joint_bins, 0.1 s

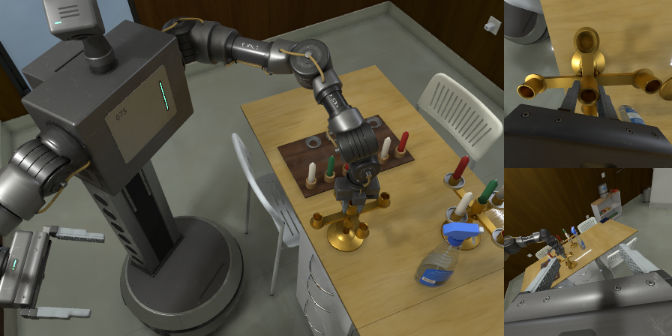R joints -26 79 88 137 -65 20 -53, 391 -398 579, 80 52 -30, 49 -86 -16, 110. L joints 95 10 -119 58 -68 19 82, 649 188 170, 0 0 -100, 84 54 0, 31. Torso joints 773. Camera 792 -488 1195, -36 51 -78, 86 51 -6

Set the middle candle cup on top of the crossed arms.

128 128 128 128 128 128 128 255 128 127 128 127 128 129 128 115 128
